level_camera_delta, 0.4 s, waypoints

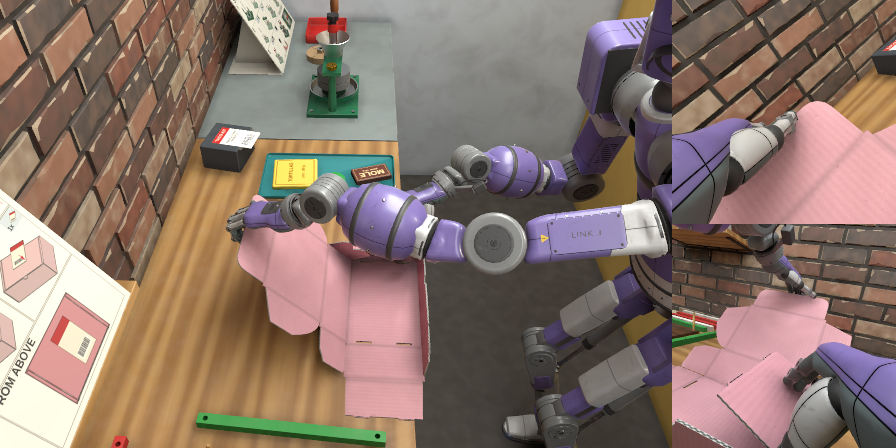R 140 885 887, -26 85 -47, -95 -31 -4, 95, tips 15 -8 124, 21 101 125, 4 103 126, -13 102 122. L -154 802 799, -19 98 7, 92 20 -34, 0, tips 64 -96 79, 23 -81 104, 4 -84 111, -13 -79 107. Base. Camera 1752, -1 69 73, 100 1 0

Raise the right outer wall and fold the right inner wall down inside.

R494505496500499498485t500503501i500501499m499493500r500500500 L517480491t500500500i500500500m500500500r500501499 B501500500
